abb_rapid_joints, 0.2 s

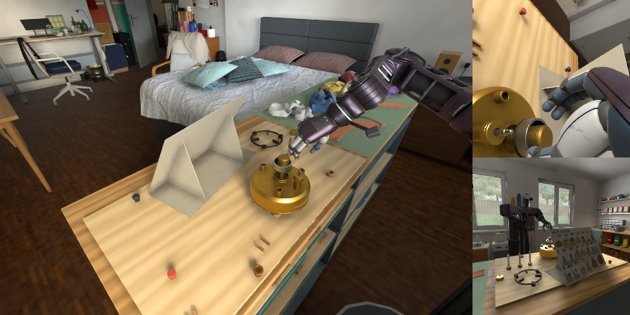R joints 114 60 -104 130 65 -70 39, 466 -172 223, 18 -29 -94, 85 53 1, 38, tips 12 14 104, 20 65 105, 6 65 105, -8 34 55, -18 32 50. Torso joints 680. Base. Camera 518 374 573, 20 -79 -58, -97 -24 -1
MoveAbsJ [114.3,59.5,-104.2,130.4,65.1,-69.7,38.6], vmax, fine, tool0;
g_MoveTo 37.9;
Set_thumb [12.2,14.1,104.1];
Set_index [19.9,64.5,105.2];
Set_middle [5.6,64.5,105.3];
Set_ring [-8.3,33.6,55.3];
Set_little [-17.8,32.5,50.1];
Set_torso [680.3];
Set_base [0.0,0.0,0.0];

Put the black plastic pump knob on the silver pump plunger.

MoveAbsJ [114.8,59.4,-103.7,129.9,66.2,-70.1,38.0], vmax, fine, tool0;
g_MoveTo 38.0;
Set_thumb [11.9,14.0,104.1];
Set_index [20.0,64.4,105.1];
Set_middle [5.6,64.4,105.3];
Set_ring [-8.3,33.6,55.6];
Set_little [-17.3,33.1,49.4];
